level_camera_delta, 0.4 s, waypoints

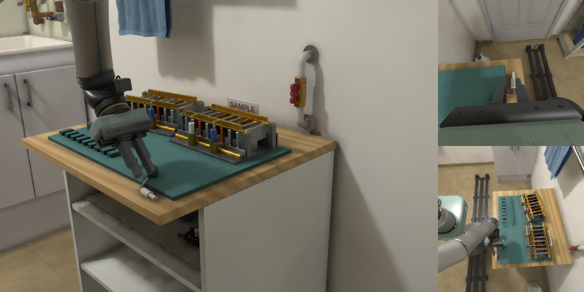R -156 349 852, 46 74 -50, -73 -1 -69, 19. Base. Camera 400, -1 34 94, 100 2 0

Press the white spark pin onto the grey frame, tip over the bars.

R504508488501507498500 B500500500
